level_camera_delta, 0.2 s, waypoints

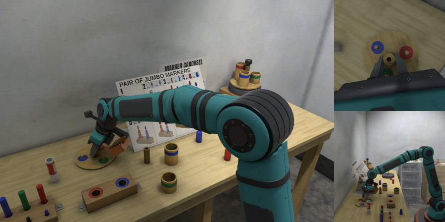R -284 650 839, -40 91 12, 29 0 96, 31. Camera 1483, 0 49 87, 100 0 0

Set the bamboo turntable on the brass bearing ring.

R500493500500500500469
